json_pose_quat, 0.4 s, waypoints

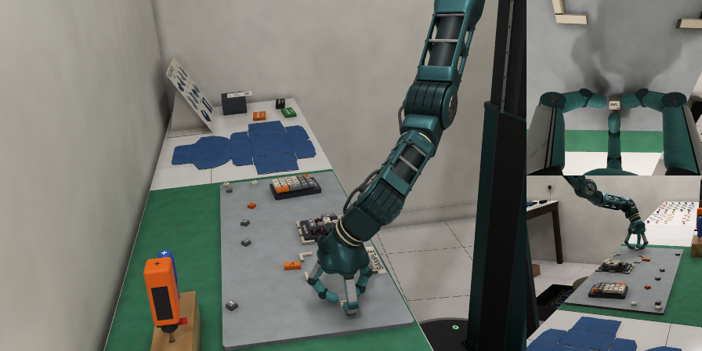R 483 247 17, -1 0 -100, -79 61 0, 25, tips 0 -21 136, 18 10 137, -18 10 137. Base. Camera 787 1029 663, -19 -90 -39, -96 25 -9
{"arm": {"position": [0.483, 0.247, 0.017], "rotation": [0.003, 0.440, -0.898, 0.000], "gripper": 0.025, "thumb": [0.000, -0.021, 0.136], "index": [0.018, 0.010, 0.137], "middle": [-0.018, 0.010, 0.137]}, "base": [0.000, 0.000, 0.000]}

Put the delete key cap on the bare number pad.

{"arm": {"position": [0.484, 0.247, 0.011], "rotation": [0.002, 0.440, -0.898, 0.000], "thumb": [0.000, -0.020, 0.137], "index": [0.017, 0.010, 0.137], "middle": [-0.017, 0.010, 0.136]}}
